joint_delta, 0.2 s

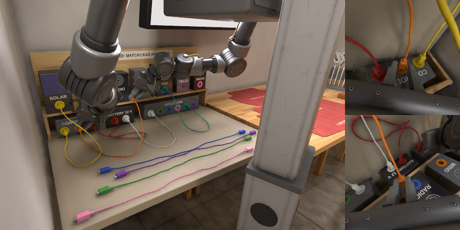R joints 19 21 -60 104 7 -64 87, 506 -66 154, 64 22 -74, 30 81 50, 14. L joints 32 6 -68 56 21 -57 18, 622 126 47, 64 22 -74, 30 81 50, 25. Torso joints 918. Base. Camera -172 534 437, 56 -73 -38, -79 -61 2

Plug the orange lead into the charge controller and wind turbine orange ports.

R512477487479515496492486 L484533492597523441482500 B500500500
